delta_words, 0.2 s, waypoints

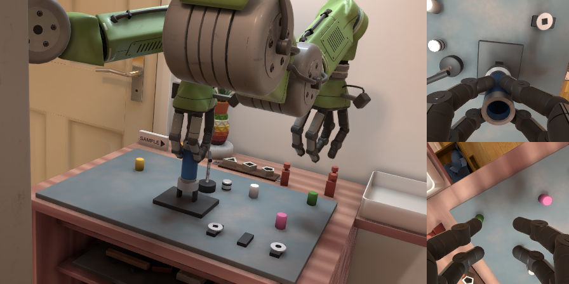R 237 280 873, 0 100 0, -79 0 -62, 33, tips 18 -25 147, 18 25 147, -18 25 147, -18 -25 147. L -13 306 861, 0 100 0, -36 0 -93, 4, tips 20 9 145, 18 -11 146, -18 -9 145, -18 10 145. Base. Camera 429, 3 31 95, 99 -10 0

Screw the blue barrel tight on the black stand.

R right 0 close 1t500500500i500500500m500500500r500500500 L down 6 near 1 cw 18 close 4t499488494i500519490m500520490r500482491 B500500500
